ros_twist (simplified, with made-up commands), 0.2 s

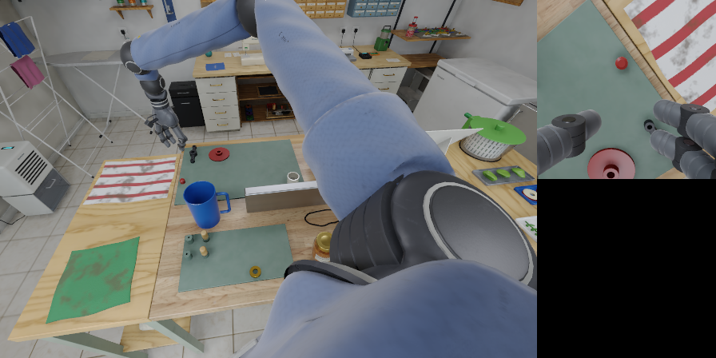R 933 -364 209, 1 -1 -100, 98 18 0, 46, tips 0 -35 176, 15 33 178, -15 34 178. Base. Head -47 46. Camera 114 -66 807, 47 -51 -72, -73 -68 0

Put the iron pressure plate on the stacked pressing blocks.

twist: {linear: {x: 0.016, y: -0.212, z: -0.144}, angular: {x: -0.01, y: -0.01, z: -0.31}}
gripper: {position: 0.045}
thumb: {thumb_x: 0.000, thumb_y: 0.000, thumb_z: 0.000}
index: {index_x: 0.000, index_y: 0.000, index_z: 0.000}
middle: {middle_x: 0.000, middle_y: 0.000, middle_z: 0.000}
cmd_vel: {linear: {x: 0.000, y: 0.000}, angular: {z: 0.00}}
head: {pan: 0.00, tilt: 0.00}
